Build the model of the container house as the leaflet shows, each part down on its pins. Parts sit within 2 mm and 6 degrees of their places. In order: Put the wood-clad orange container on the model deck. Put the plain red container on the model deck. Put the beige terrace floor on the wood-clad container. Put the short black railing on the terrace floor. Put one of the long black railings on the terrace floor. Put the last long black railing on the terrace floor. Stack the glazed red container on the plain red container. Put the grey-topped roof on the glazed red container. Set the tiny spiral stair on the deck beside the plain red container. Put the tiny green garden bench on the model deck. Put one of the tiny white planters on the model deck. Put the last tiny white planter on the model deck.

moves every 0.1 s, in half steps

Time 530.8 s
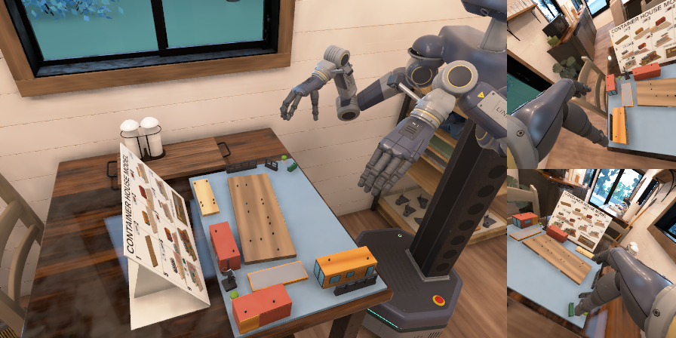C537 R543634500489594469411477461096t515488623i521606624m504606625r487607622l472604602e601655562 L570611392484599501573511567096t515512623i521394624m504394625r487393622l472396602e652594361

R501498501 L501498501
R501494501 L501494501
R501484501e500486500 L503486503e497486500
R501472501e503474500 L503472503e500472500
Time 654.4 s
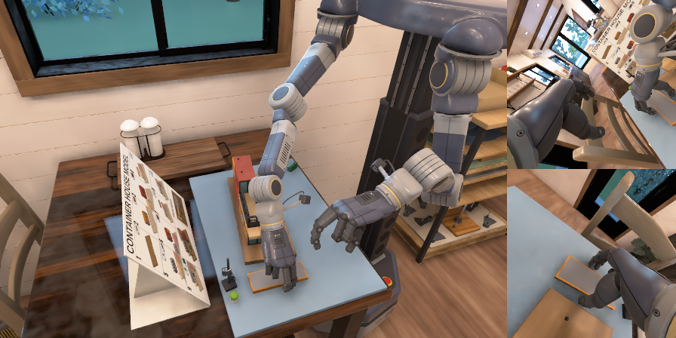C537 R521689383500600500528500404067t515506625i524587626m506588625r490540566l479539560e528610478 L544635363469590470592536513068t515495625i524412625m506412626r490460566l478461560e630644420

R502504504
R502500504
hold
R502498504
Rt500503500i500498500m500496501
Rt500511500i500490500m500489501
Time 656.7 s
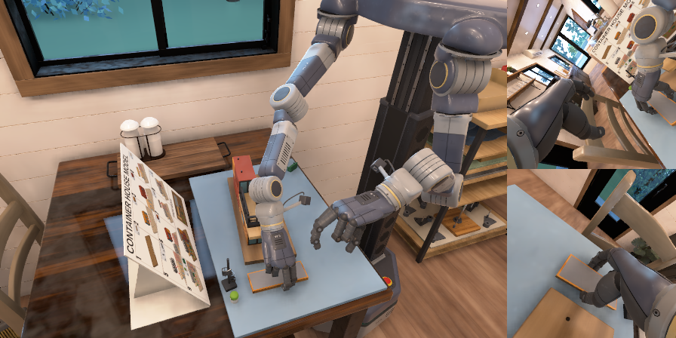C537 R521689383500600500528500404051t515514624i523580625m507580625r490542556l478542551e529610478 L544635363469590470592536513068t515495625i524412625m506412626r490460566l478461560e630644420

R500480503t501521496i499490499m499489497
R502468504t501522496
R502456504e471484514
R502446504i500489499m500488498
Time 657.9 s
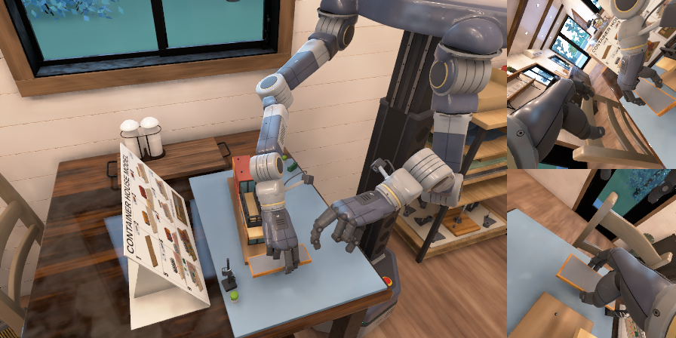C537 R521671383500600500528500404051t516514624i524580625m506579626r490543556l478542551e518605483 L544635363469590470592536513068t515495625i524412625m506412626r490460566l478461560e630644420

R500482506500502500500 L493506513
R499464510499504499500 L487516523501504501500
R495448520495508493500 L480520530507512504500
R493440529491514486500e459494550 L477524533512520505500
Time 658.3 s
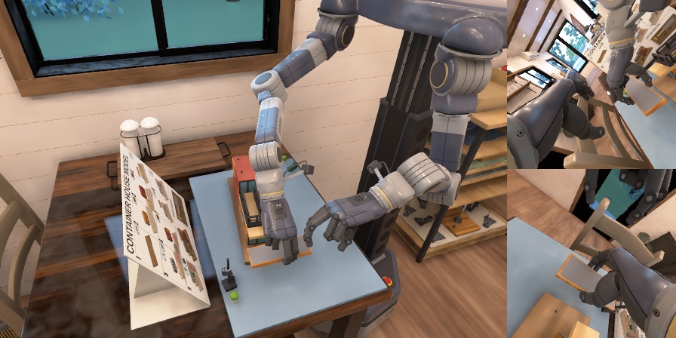C537 R520663386503600498524497403051t516514624i524580625m506579626r490543556l478542551e514604487 L540639368465591476592537508068t515495625i524412625m506412626r490460566l478461560e630645422

R489438536487520482500e457500564 L476526535512526505500
R485442543484524479500e462510574 L477528536512530508500
R485446549484526479500 L477530536512530511500
R485448552482526481500 L476530535512530511500
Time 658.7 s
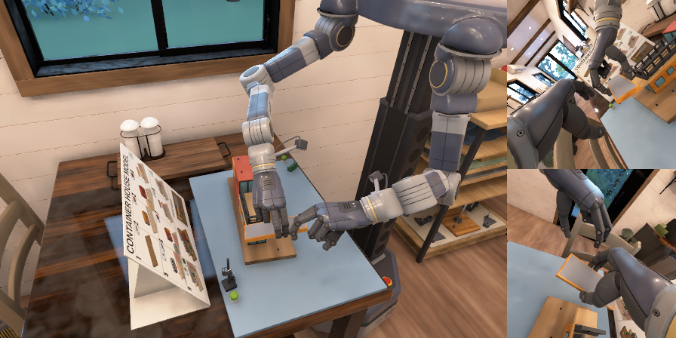C537 R517651394516597484504483402051t516514624i524580625m506579626r490543556l478542551e505605504 L534646376456589492590543492068t515495625i524412625m506412626r490460566l478461560e630645422

R484452553481524480500 L476528535513530512500
R482454554479524481500 L476528535513530515500
R484456556480526484500 L479528532512528517500
R485458557480526484500e514532582 L480526530512526517500
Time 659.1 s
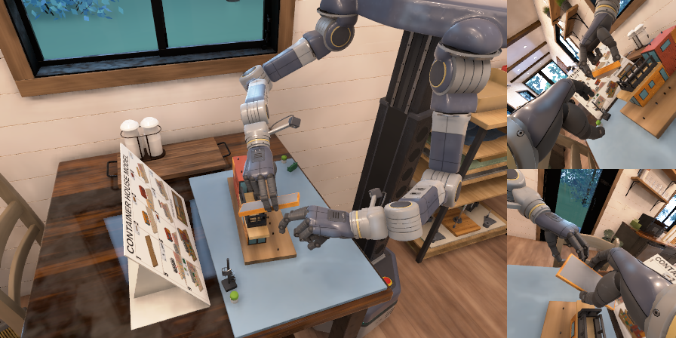C537 R513641405524590465482469407051t516514624i524580625m506579626r490543556l478542551e505613523 L528652384447584512581555477068t515495625i524412625m506412626r490460566l478461560e629644420

R485458557478524485500e523536578 L481524529512522517500
R485458557477524487500e534540572 L483522525510518515500
R486460553480522489500 L484520523506514511500
R488462549483516492500 L485518525505508507500
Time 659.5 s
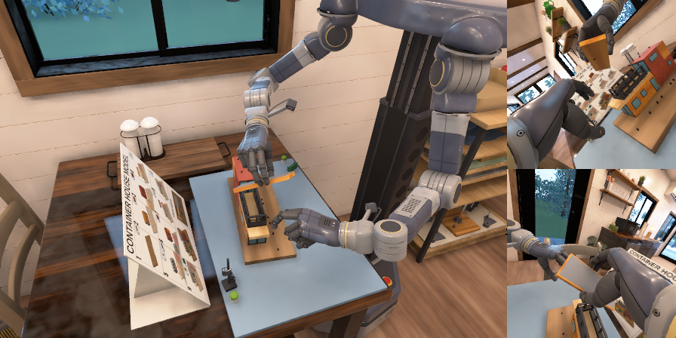C537 R510631416524581446463457418051t516514624i524580625m506579626r490543556l478542551e512621539 L524657390441577524571564471068t515495625i524412625m506412626r490460566l478461560e627643418

R490468543488510495500 L489514520502504504500
R493474534494506497500 L493508513
R495482523
R498490511t500521497m500489497
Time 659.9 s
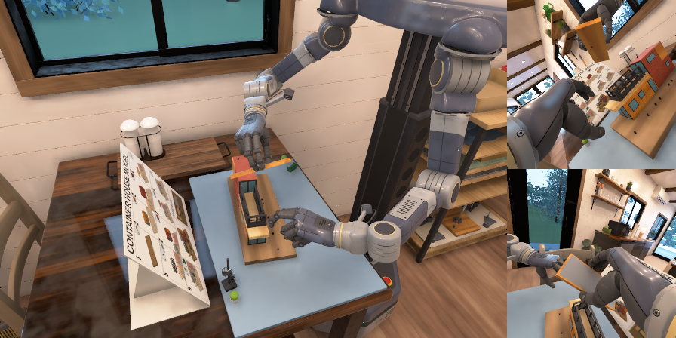C537 R508627423524578442459454421051t516514624i524580625m506579626r490543556l478542551e516624546 L522658392440576525570565471068t515495625i524412625m506412626r490460566l478461560e626644419

R500494506 L501500501
hold
hold
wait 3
R501500499t502522496i499491499m499489497 L503498500
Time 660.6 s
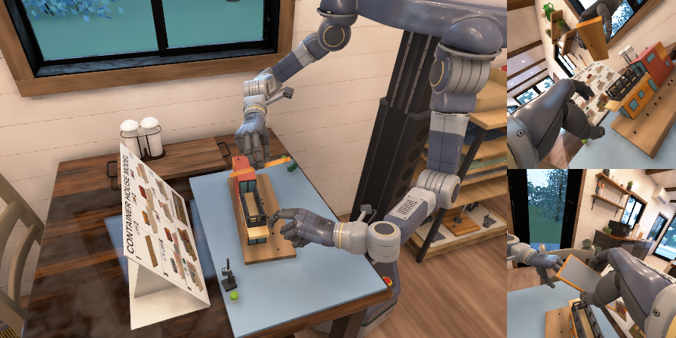C537 R508626423524578442459454421051t515514624i524579625m507579625r490543556l478542551e516624547 L522659392440576525570565471068t515495625i524412625m506412626r490460566l478461560e626644419

hold
hold
hold
R498506514501504501500
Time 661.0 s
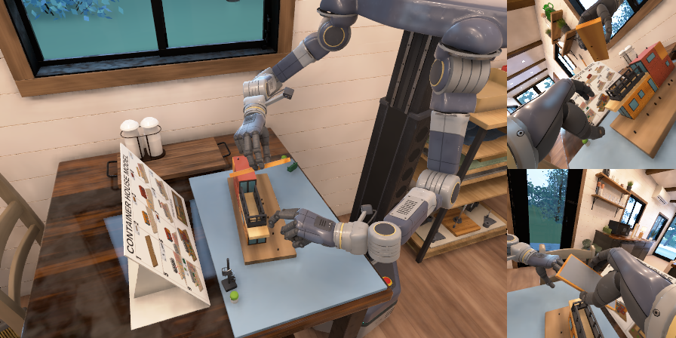C537 R507626423524578442459454421051t515514624i524579625m506579625r490543556l478542551e516624546 L522658392440576525570565471068t515495625i524412625m506412626r490460566l478461560e626644419

R495512526504508501500
R496514531509514502500
R496516531514520505500
R494516530519526506500
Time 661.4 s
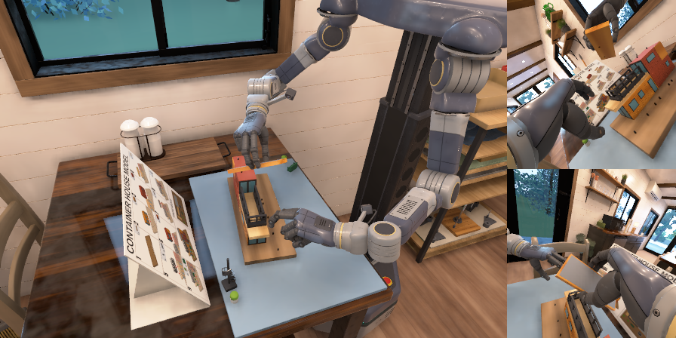C537 R506630429516582446452458423051t515514624i524579625m506579625r490543556l478542551e521627549 L522658392440576525570565471068t515495625i524412625m506412626r490460566l478461560e626644419

R493514529519530506500
R494512527520530505500e511514485
R494514527521530503500
R493514529523532502500
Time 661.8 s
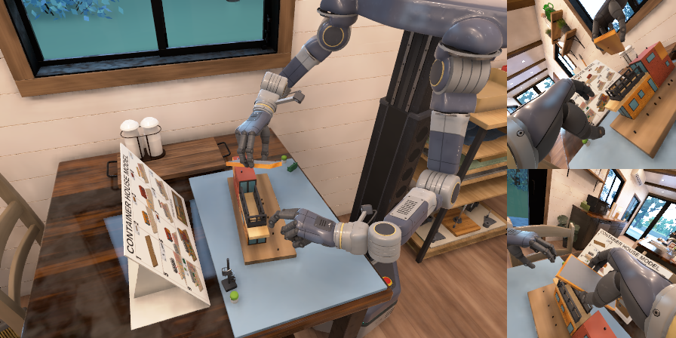C537 R503633435502590457436468430051t515514624i524579625m506579625r490543556l478542551e524631546 L522658392440576525570565471068t515495625i524412625m506412626r490460566l478461560e626644419

R491512527523532502500
R493512526521530501500
R493514526523530499500
R493516526521530498500
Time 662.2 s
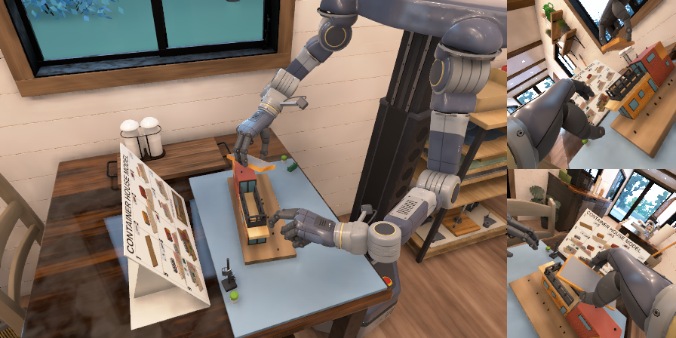C537 R501637441493596473421478443051t515514624i524579625m506579625r490543556l478542551e523631540 L522658392440576525570565471068t515495625i524412625m506412626r490460566l478461560e626644419

R493516526521530498500
R493516526521530495500e476486467
R493516526521530492500e476484467
R491518527521532492500e483486465
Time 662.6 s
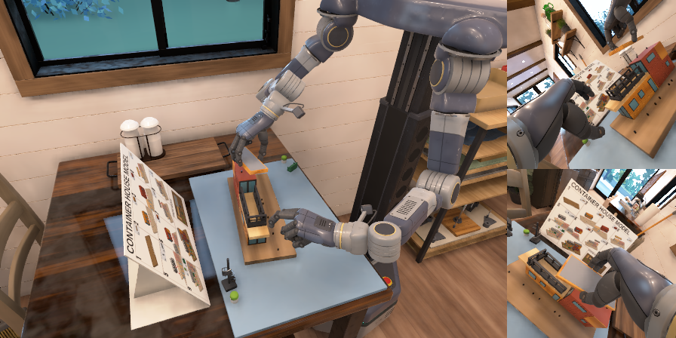C537 R499641447493599490409489460051t515514624i524579625m506579625r490543556l478542551e519629533 L522658392440576525570565471068t515495625i524412625m506412626r490460566l478461560e626644419

R491520527521530492500e489490468
R491524527518526492500e494496480
R491528527512522492500
R492524520507512495500
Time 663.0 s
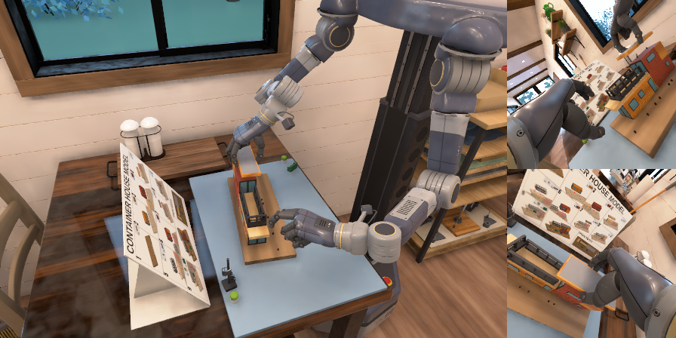C537 R496646454498600504402499479051t515514624i524579625m506579625r490543556l478542551e518629529 L522659392440576525570565471068t515495625i524412625m506412626r490460566l478461560e626644419

R496520510504504498500
R500516506
R501516501
R501512501
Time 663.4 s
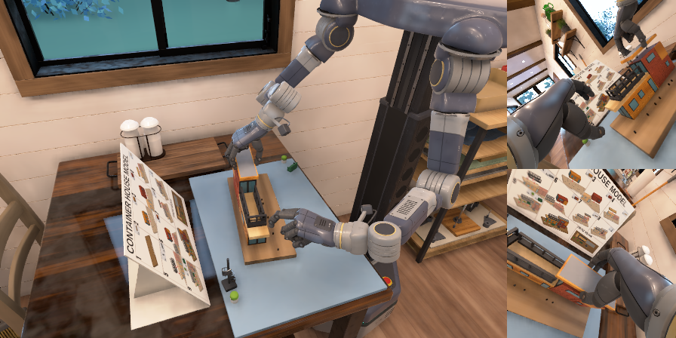C537 R496651455499600506402500481051t515514624i524579625m506579625r490543556l478542551e520630530 L522658392440576525570565471068t515495625i524412625m506412626r490460566l478461560e626644419

R501508501
hold
R501500501
hold
hold
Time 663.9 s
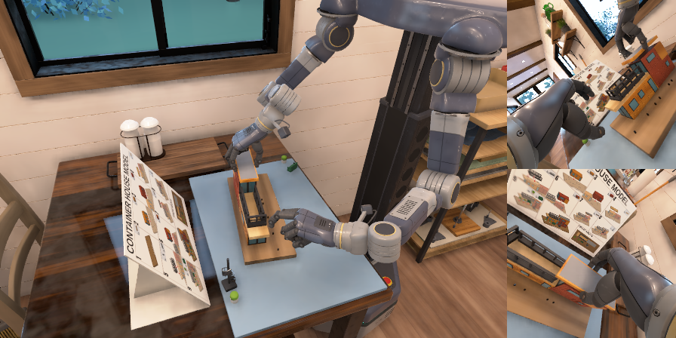C537 R496652455499600506402500480051t515514624i524579625m506579625r490543556l478542551e520630530 L522658392440576525570565471068t515495625i524412625m506412626r490460566l478461560e626644419

R500500503497500500500
R497504503496500499500
R499508501
R501510501499500499500
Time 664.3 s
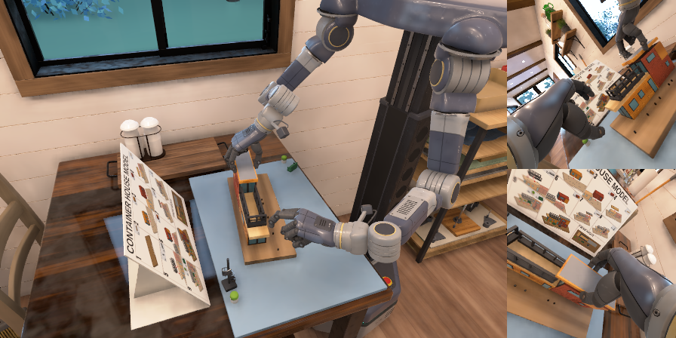C537 R495653455499600504402500480051t515514624i524579625m506579625r490543556l478542551e521631531 L522658392440576525570565471068t515495625i524412625m506412626r490460566l478461560e626644419

R501508501
R500508503
hold
R501502501
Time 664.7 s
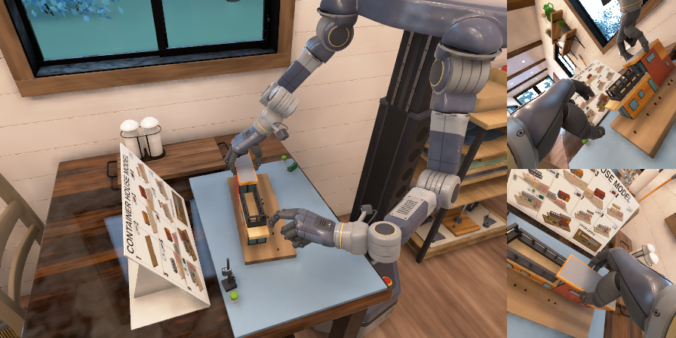C537 R495655455500600504402500480051t515514624i524579625m506579625r490543556l478542551e522632532 L522658392440576525570565471068t515495625i524412625m506412626r490460566l478461560e626644419

hold
R503500503
hold
R501500501
hold
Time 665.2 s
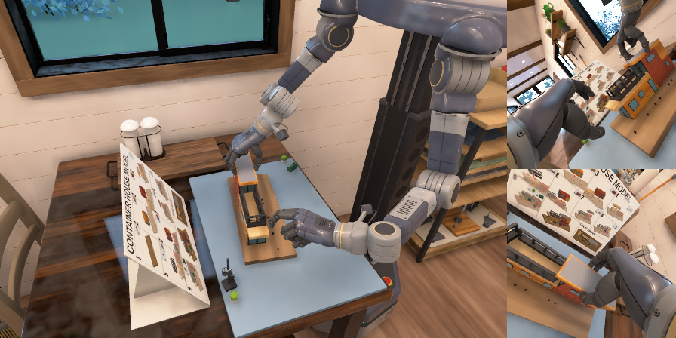C537 R495655455500600504402500480051t515514624i524579625m506579625r490543556l478542551e523632532 L522658392440576525570565471068t515495625i524412625m506412626r490460566l478461560e626644419

hold
R501496501t501517498i499493500m500492498
Rt500506500i500498500m500497500
Rt500499500i500501500m500501500
Rt500498500i500502500m500502500
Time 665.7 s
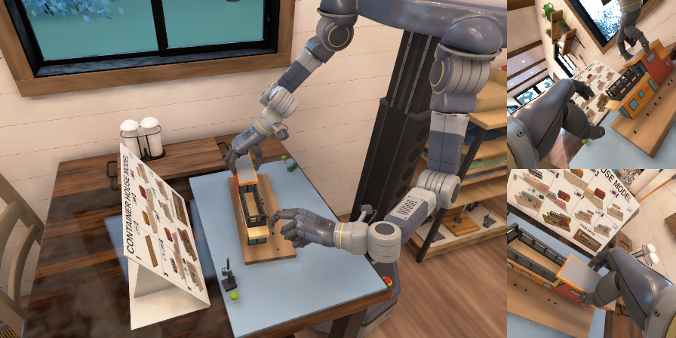C537 R495655455500600503402500480053t515512625i524580626m506580626r490543556l478542551e523632532 L522658392440576525570565471068t515495625i524412625m506412626r490460566l478461560e626644419

Rt500497500i500503500m500503500
R501496501t500496500i500504500m500504500
R501484501t500493500i500506500m500507500r500500503l500499501
R501470501t500495500r500499504l501498505
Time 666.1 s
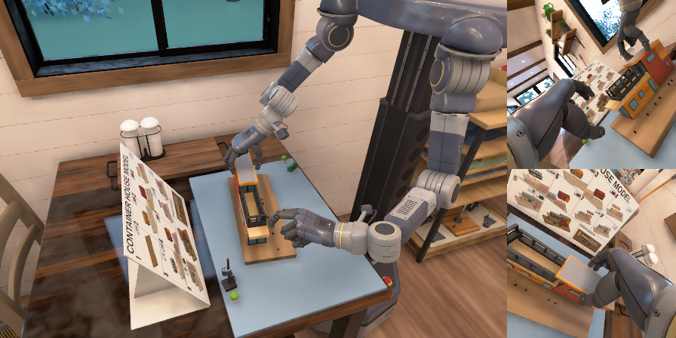C537 R495654455500600503402500480062t515508625i524585626m506585625r490543557l478542551e522632532 L522658392440576525570565471068t515495625i524412625m506412626r490460566l478461560e626644419

R503458500r500498507l500499504e474480484
R504452498m500501500l500499503
R501458499r500500503l500500502
R501470499r500500502
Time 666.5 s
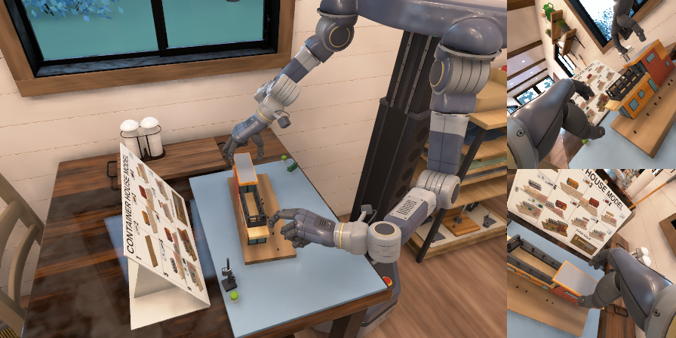C537 R496644454500600503402500480068t515505625i524588626m506588625r490541563l478540556e517628528 L522659392440576525570565471068t515495625i524412625m506412626r490460566l478461560e626644419

R501486501r500500502l500500502
hold
Rt500501500l500500502
Rr500499501
B500501499
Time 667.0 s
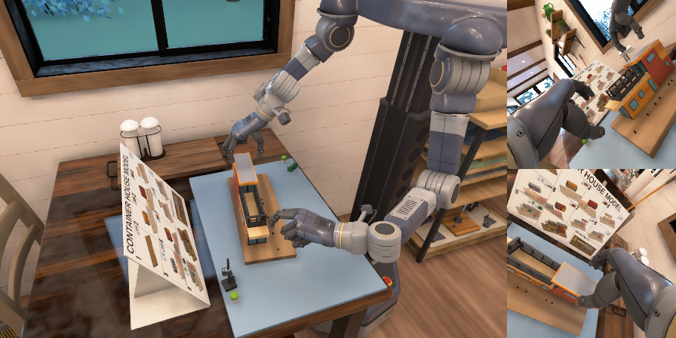C537 R496643454500600503402500480068t515505625i524588626m506588625r490541565l478540559e517627527 L522658392440576525570565471068t515495625i524412625m506412626r490460566l478461560e626644419

R501498501 B501509490
R501498501l501499501 B503523473
B505537456
B507546445
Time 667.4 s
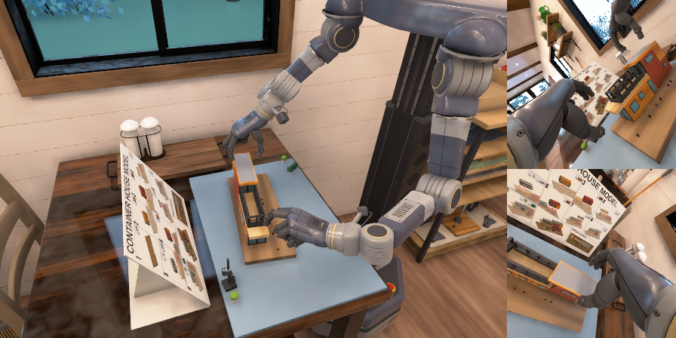C537 R496643456500600503401501488068t515505625i524588626m506588625r490540566l479539560e523627526 L518658392442576529568565465068t515495625i524412625m506412626r490460566l478461560e624644410

B508549442
B507545447
B505535458
B503520475
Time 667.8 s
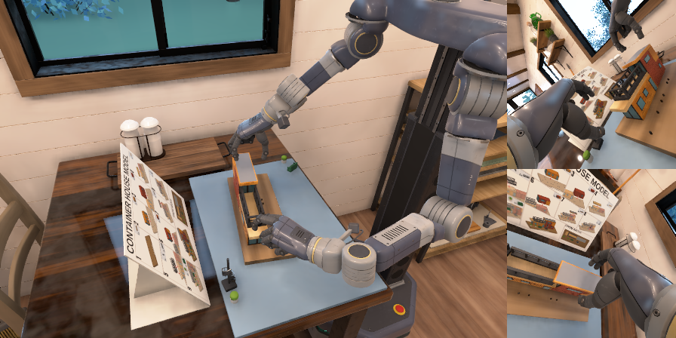C537 R499643455500600504400500504068t515505625i524588626m506588625r490540566l479539560e536627522 L511659387448576539561565455068t515495625i524412625m506412626r490460566l478461560e618644391

hold
hold
hold
hold
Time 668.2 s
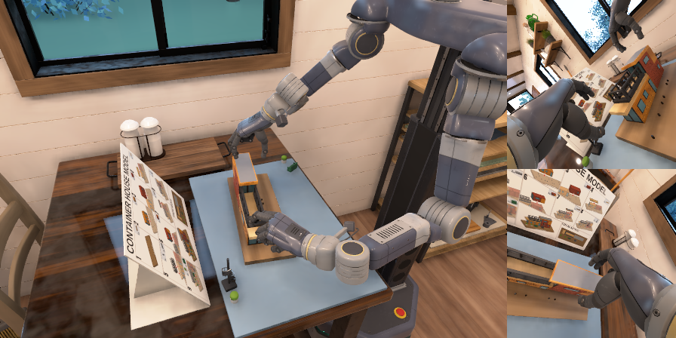C537 R499643457501600503400501505068t515505625i524588626m506588625r490540566l479539560e537627522 L509658390448576539561565454068t515495625i524412625m506412626r490460566l478461560e617644390

hold
hold
hold
hold
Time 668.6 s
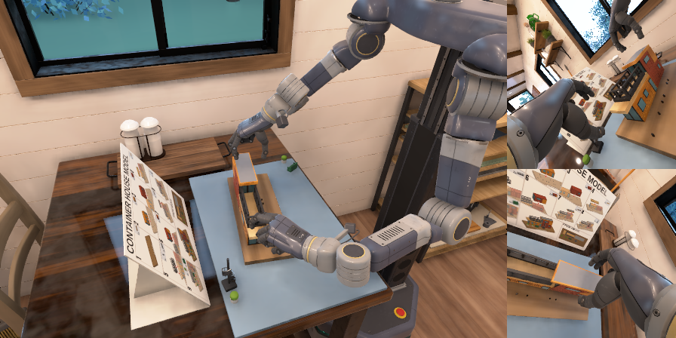C537 R499643456501600504400500505068t515505625i524588626m506588625r490540566l479539560e537627522 L510659389448576539561565454068t515495625i524412625m506412626r490460566l478461560e617644389

hold
Li499499500m500501500
Lt500504500i498495500m499510498
Lt500510500i495489500m498531483
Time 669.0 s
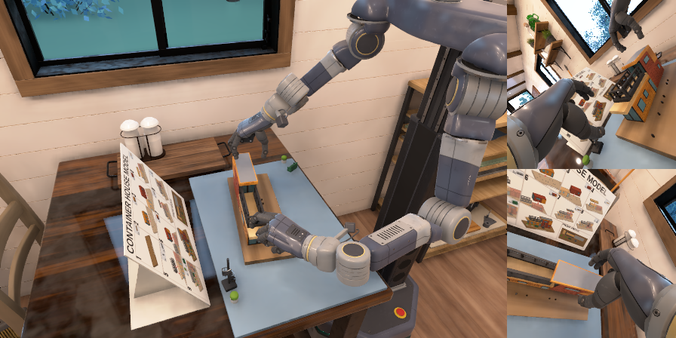C537 R499643456501600503400500505068t515505625i524588626m506588625r490540566l479539560e537627522 L509658389448576539561565454068t515495625i523411625m506414625r490460566l478461560e617644389

Lt500515499i494486499m499539464
Lt501513498i494488498m501532454
Lt500508498
hold
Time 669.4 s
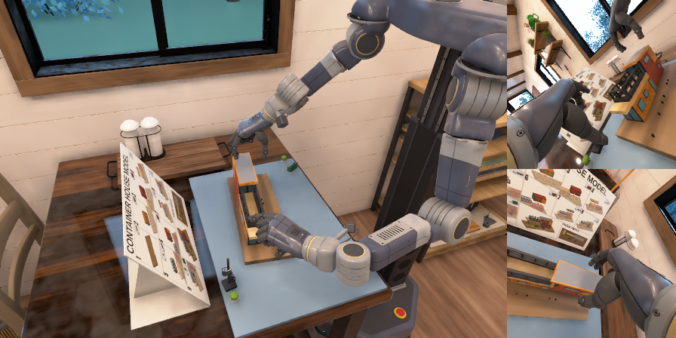C537 R499643456501600503400500505068t515505625i524588626m506588625r490540566l479539560e537627522 L509658389448576539561565454070t515511623i516395624m506456579r490460566l478461560e617644389

Li499499500m500501495
Lm500500498
hold
hold
